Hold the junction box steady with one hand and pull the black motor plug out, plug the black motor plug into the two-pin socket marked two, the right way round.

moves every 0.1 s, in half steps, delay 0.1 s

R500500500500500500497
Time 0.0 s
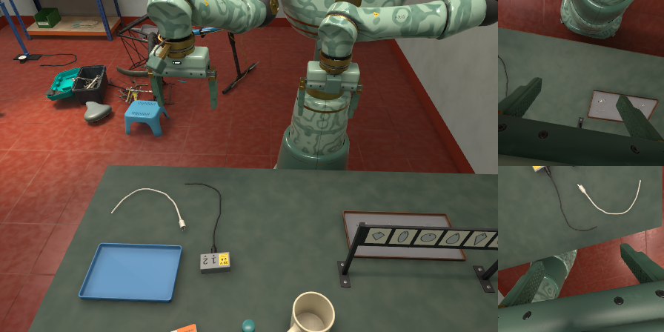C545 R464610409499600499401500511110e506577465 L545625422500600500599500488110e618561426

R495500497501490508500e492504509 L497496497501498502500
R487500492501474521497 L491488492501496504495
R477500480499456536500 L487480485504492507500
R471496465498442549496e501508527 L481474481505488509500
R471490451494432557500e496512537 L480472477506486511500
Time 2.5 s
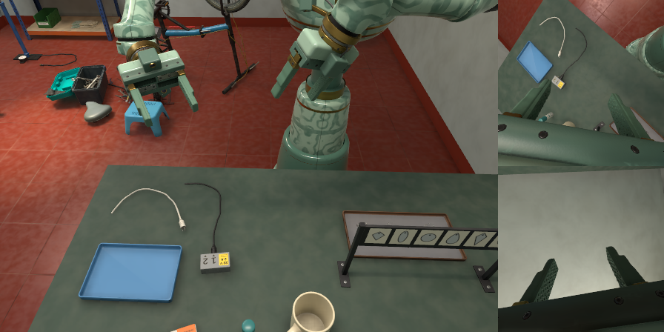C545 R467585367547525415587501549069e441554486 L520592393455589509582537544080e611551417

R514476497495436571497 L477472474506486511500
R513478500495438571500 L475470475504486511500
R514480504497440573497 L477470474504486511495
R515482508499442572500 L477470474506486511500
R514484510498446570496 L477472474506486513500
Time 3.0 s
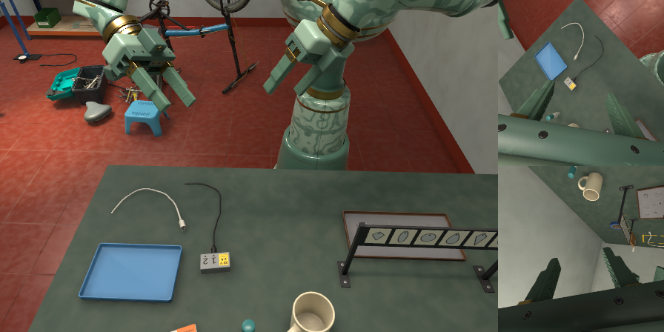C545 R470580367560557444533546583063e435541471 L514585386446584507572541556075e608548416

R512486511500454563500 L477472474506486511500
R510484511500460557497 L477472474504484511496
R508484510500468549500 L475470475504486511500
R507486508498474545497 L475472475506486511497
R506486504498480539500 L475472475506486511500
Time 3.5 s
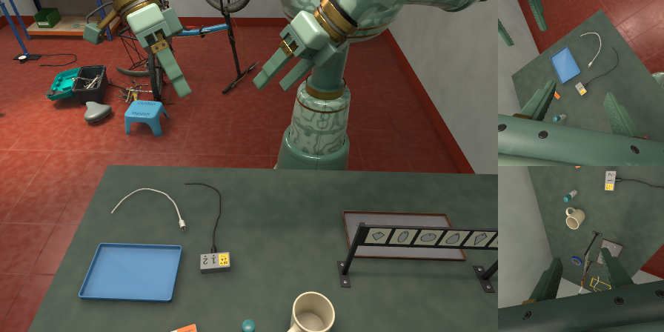C545 R472577370539584462475549583053e434533462 L507578379438578504560545566068e603546415

R503484503496484533497 L475472475504486511500
R501484504496486531500 L474472473504486511500
R501484504494488527500 L472474474504486511500
R503484501496490525500 L474474473506484511500
R502484499495492523500 L475474475506486511497
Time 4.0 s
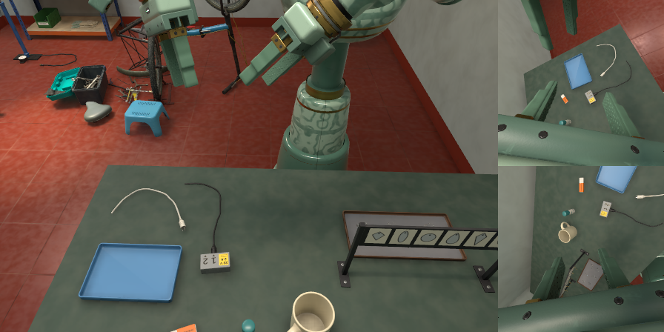C545 R473573371519590462451542576050e435530458 L500571372430572499547546575068e598542415

R501482497494494521500 L475476475504486511500
R502484499496494518500 L475478477504486511500
R500486500497494516500 L478480480503488509500
R500488500496496512500 L482484485503492508500
R500492500496498508500 L488492489501494504500
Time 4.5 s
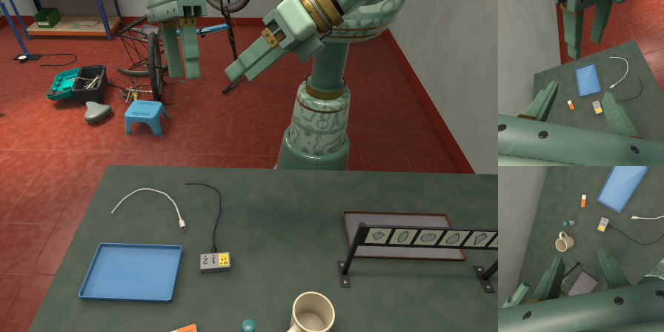C545 R473569370506591459440536572050e435528456 L494565366424565494534547582065e592538415

hold
L500498500
hold
hold
hold
hold
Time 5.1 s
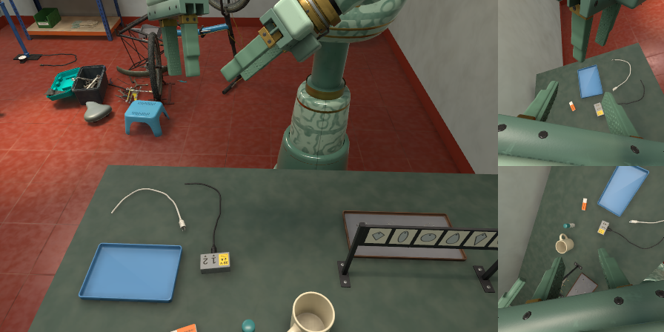C545 R473568370504590458439536571050e435528456 L493565365424564493531547583065e590537415

R501504502 L500502500
R501510502e502512499 L500508500e497512503
R501516502e501520497 L501516502e497522503
R501522502e501526497 L501524502e497530503
R502528499e501530497 L500528500e497534503
R502538499e499538498 L500536500e498542501
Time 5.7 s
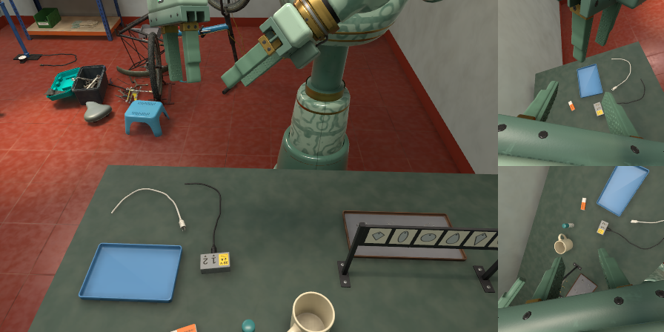C545 R473572370504591458439536571050e435531456 L493568365424564493531547583065e590540415

R500542500e499542498 L501542502e498548501
R499546503e500546500 L501548502e499548503
R501552502e500546500 L501554502e497548503
R501552502e500546500 L500550500e497548503
R500546500e499544498 L500546500e498548501
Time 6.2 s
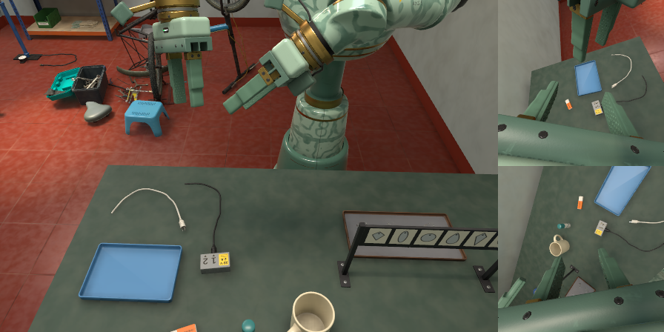C545 R473584370504591458439536571050e435542456 L493580365424564493531547583065e589552416

R500540500e499542498 L501542502e500548500
R503540501e499542498 L501542502e500546500
R501538502e499540498 L501538502e499544498
R501540502e499542498 L501540502e499544498
R500538500e499540496 L502540499e499544498
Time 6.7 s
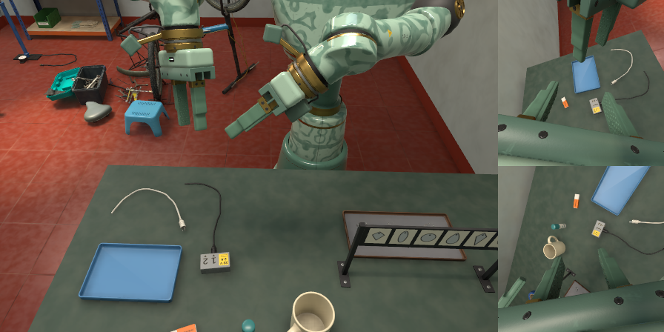C545 R473595370504591458439536571050e435554456 L493591365424564493531547583065e589565416

R502540499e499540496 L500538500e499544498
R500538500e499538496 L500536500e499544498
R501538502e499540496 L501538502e499544498
R501538502e499540496 L501540502e499544498
R501542502e499540496 L501540502e499546498
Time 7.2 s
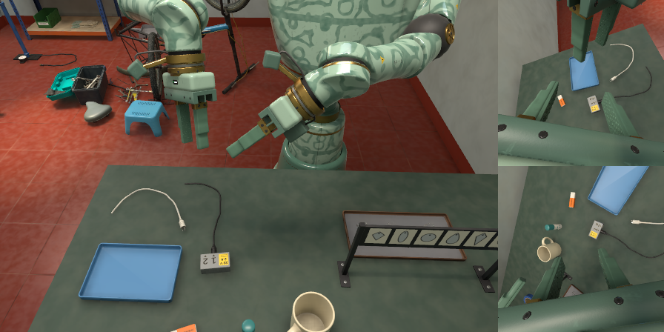C545 R473606370504591458439536571050e435564455 L493602364424564493531547583065e589576416

R500542500e497540497 L500540500e499546498
R500540500502500499500e497540497 L500540500e501546496
R501538502e497540497 L500540500502500499500e501546496
R501544502e497546497 L503546501e501550496
R500546500e497546499 L501544502e501552497
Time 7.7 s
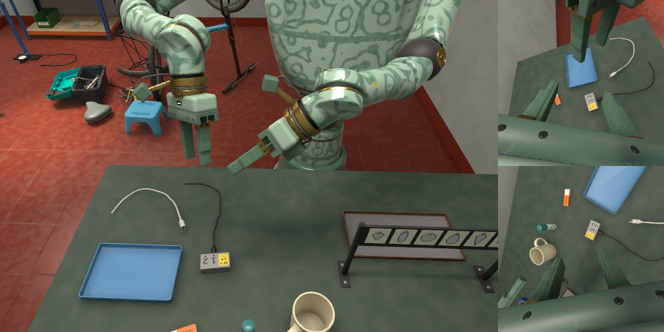C545 R473616370504591458439535571050e434574455 L493613364424564493531546583065e589588415

R500542500e497542497 L500542500e501550497
R500540500e495542497 L500540500e501550496
R501544502e497544497 L501544502e503552495
R500542500e497544497 L501542502e503552495
R500544500e497544497 L500546500e501554497
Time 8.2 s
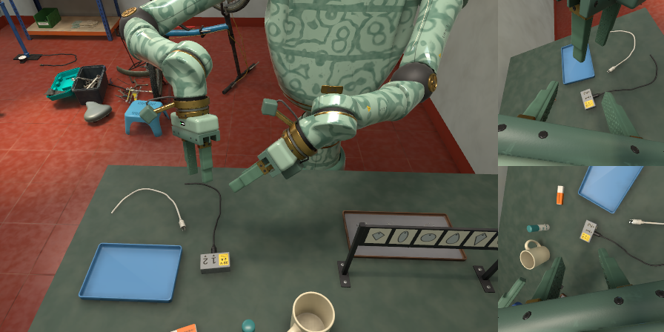C545 R473628370504591459439535571050e433586454 L493624364424565493531546583065e590602414

R500542500e495542497 L500542500e501552496
R501544502e495544497 L501544502e503552495
R501540502e495542497 L501542502e503552495
R501540502e494542496 L500542500e503552495
R500542500e494542496 L500542500e502554493
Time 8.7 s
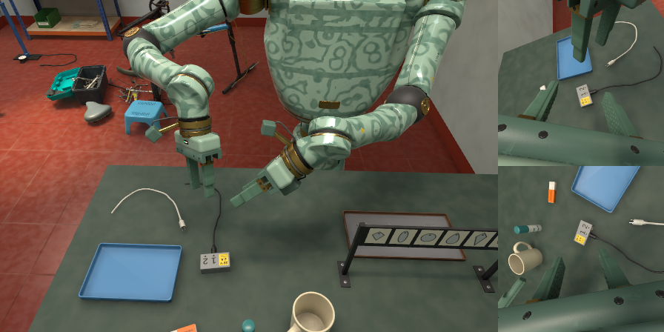C545 R473640370504591459439535571050e432597453 L493636364424565493531546583065e590615413

R500546500e496546495 L500544500e502556493
R502546499e496546495 L500546500e503556495
R501546502e494544496 L501546502e503556495
R501542502e494542496 L501542502e502554493
R501542502e494542496 L501542502e502554493
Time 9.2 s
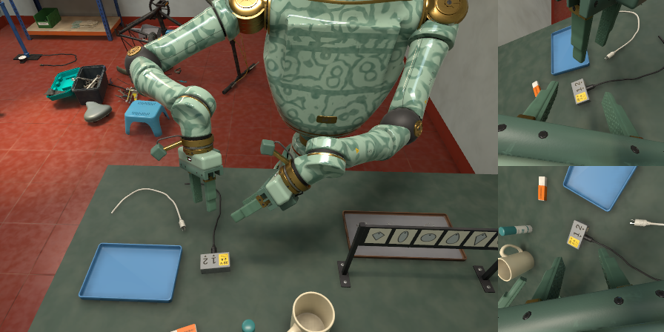C545 R473651370504591458439535571050e431609452 L493647364424564493531546583065e591630411

R500542500e494542496 L500542500e502552493
R500538500e494540496 L501540502e502552493
R501538502e494540496 L501540502e502552493
R501536502e494538496 L501536502e499552492
R500534500e494538494 L500532500e499550490
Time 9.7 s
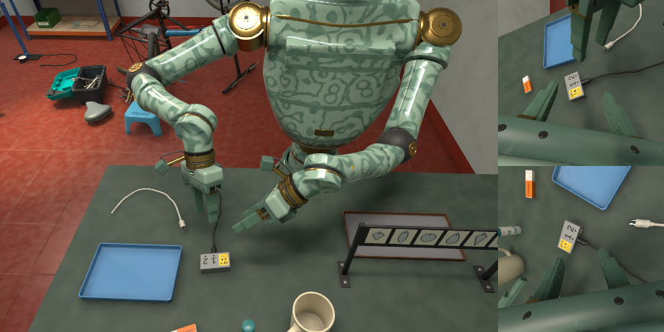C545 R473662370504591459439535571050e429619451 L493658364424564493531546583065e591644409

R502524499e494532494 L498524501e499544490
R501516502e494522496 L501518502e500532494
R501512502e497514499 L501510502e499520498
R501504502498500501500 L501502502
hold
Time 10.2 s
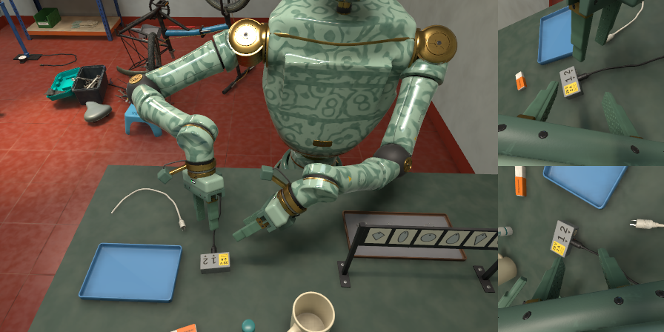C545 R473668370504591458439535571050e427627450 L493664364424564493531546583065e591654407

hold
hold
R501504502500490506500 L497504497504496501500
R501506504499478511500 L495508491511492502500
R501508504499466515500 L493510485518486502500
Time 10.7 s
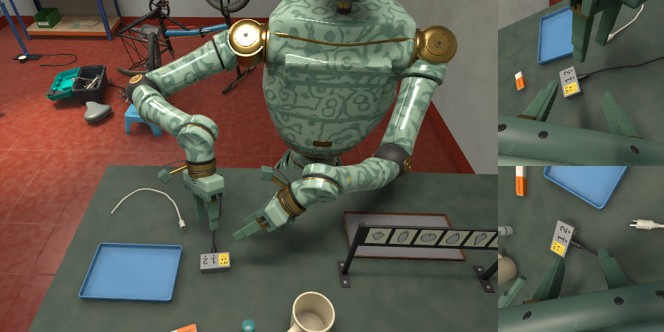C545 R473669370504591458437535569050e427627451 L493665364424564493530545584065e591653408

R501510504500458519500 L489512480522480503500
R501512504499454522500 L487514479525478504500
R501512504499452522500 L487516481527480504500e489486493
R501510504499452522500 L489516480527480504500e496482487
R503510503499454522500 L488516483525478504500e493484492
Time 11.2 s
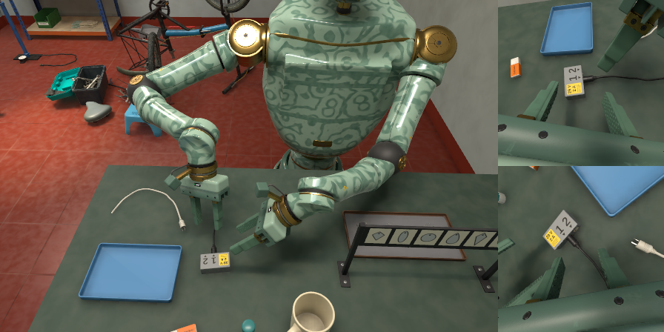C545 R473671371504591458411523541050e427627451 L489668359423563494515528595065e587651407

R503510501499458522500 L487518485522480503500
R503510501498460520500 L488518489520482504500
R502508499499464515500 L489516493518484504500
R502506499498470513500 L492514496516486503500
R502504499499478511500 L493510498513490502500
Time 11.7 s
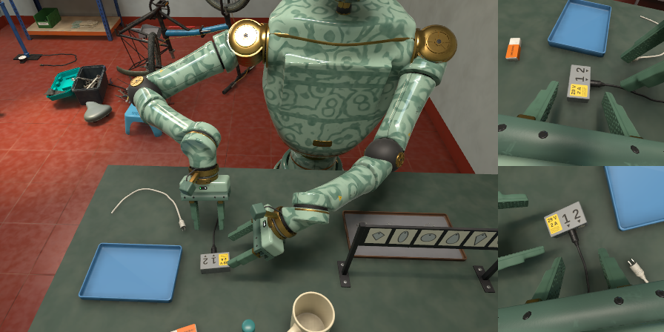C545 R474674371504591458400506504050e428628451 L486673356422562494498507600065e584648407

R503504501499484509500 L496506499509492501500
R500502500
hold
L500500500
hold
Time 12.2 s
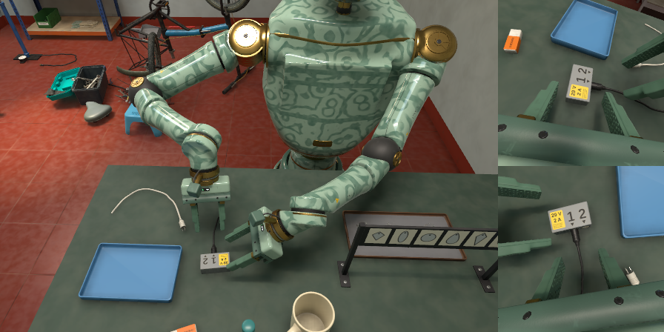C545 R474675371503591458400500492050e428629451 L485674355421561493492501600065e583647407

hold
hold
hold
L501498502
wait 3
R504506488500500500469 L496514501
R507512477 L492530501502500499500e493492498
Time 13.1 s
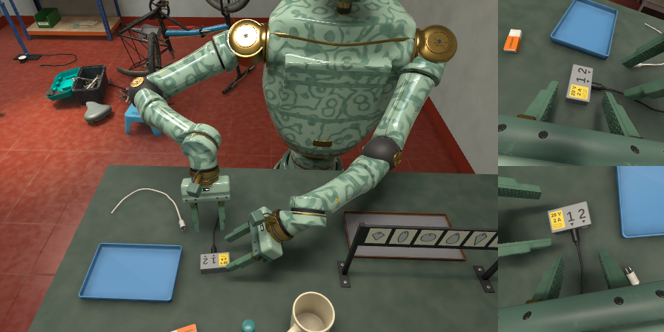C545 R474675371503591458400500492050e428629451 L485674355421561493492501600065e583647407

R508520474 L492538501e494490496
R506522479 L494536500499500498491e493492498
R504520488 L496528501
R503514495 L499520503
R502508499 L503510501
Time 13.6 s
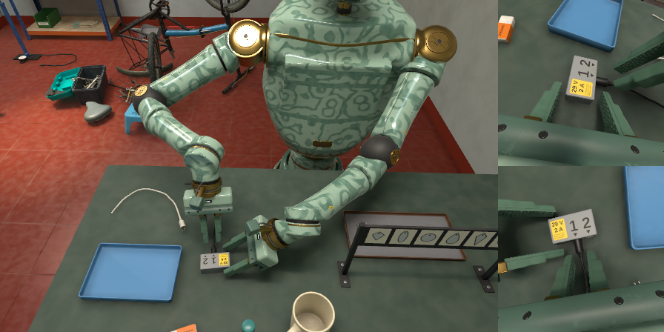C545 R475680366503591458400500492019e431633447 L483683355422562494492500600056e580645407

hold
hold
L500500500500500500472
hold
hold
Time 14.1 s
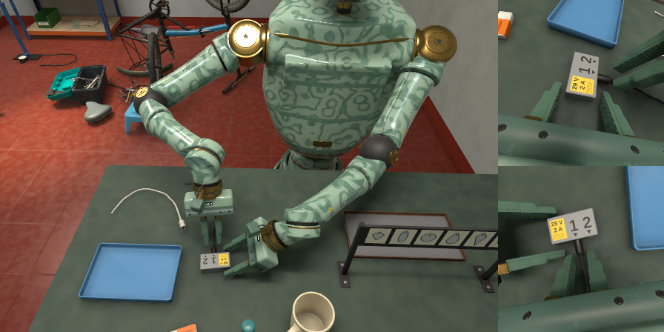C545 R476681365503591458400500492019e431633447 L483684355422562494492500600051e580646407

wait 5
R501498502
hold
hold
hold
R500510487498498501500
R501520477
R501524478 L500500500
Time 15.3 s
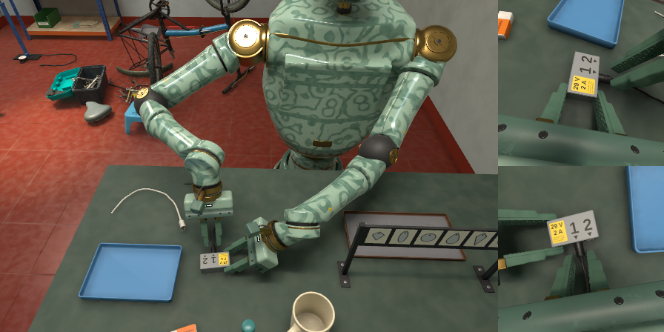C545 R476682364504591458400500491019e432634446 L483684355422562494492500600040e580645407

R502520489
hold
R500502500
hold
R501500502500500500488
hold
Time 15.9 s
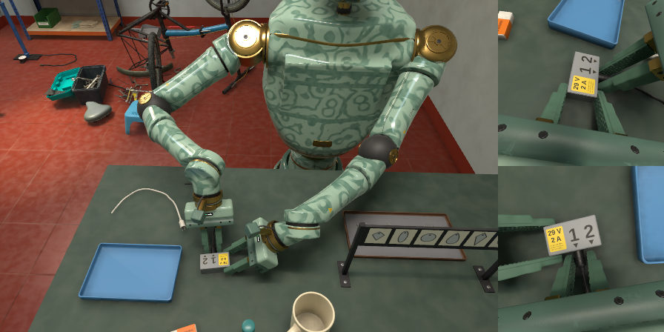C545 R476686361503590457400500491019e434636445 L483684355422562494492500600040e580645407

hold
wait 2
R499498504 L502500499500498500500
R500498506
R499498509502502499500 L503500497
R498498513
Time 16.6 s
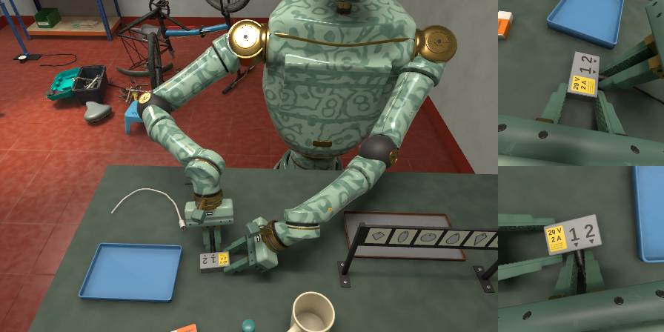C545 R476686362503590457400500491013e433636445 L483684356422562494492500600040e580646407

R498498518
R499500522
R499500523500498500500 L502500493
R496498518 L500500500
R491498511
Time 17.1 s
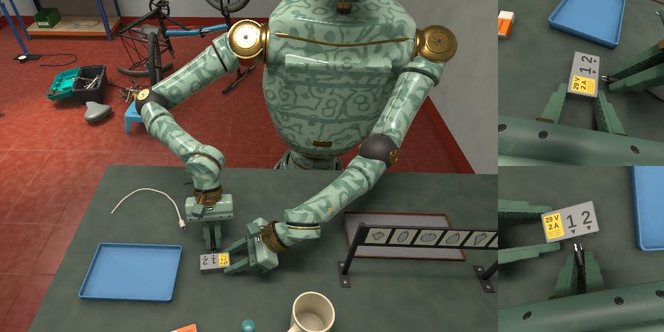C545 R475686366504590457400500491013e432635448 L483684355422562493492500600040e580645407

R487498504 L501500502500502500500
R483498499
R480498496
R484500495
R489500493
